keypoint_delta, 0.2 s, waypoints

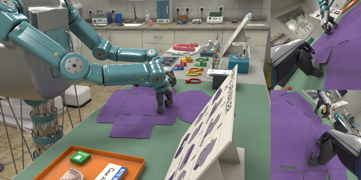R 101 461 1001, 1 100 0, 51 -1 86, 23, tips 16 20 106, 17 73 107, 6 44 74. L 151 446 1220, 22 90 -38, -44 44 78, 25, tips 15 -19 107, 17 -74 107, 6 -44 74. Base. Camera 1300, -2 34 94, 100 5 0

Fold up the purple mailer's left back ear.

R500508500495500494500500502t499499501i498507503m500500501 L496498504512490477506487488t504498499m500500501 B500500500
